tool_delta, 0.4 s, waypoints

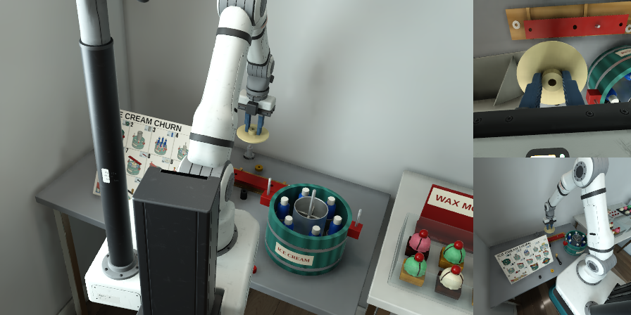R 104 840 1293, -1 100 0, 93 1 -37, 28. Base. Camera 1852, 4 59 80, 100 -6 0

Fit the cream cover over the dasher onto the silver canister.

R442636479499501502494
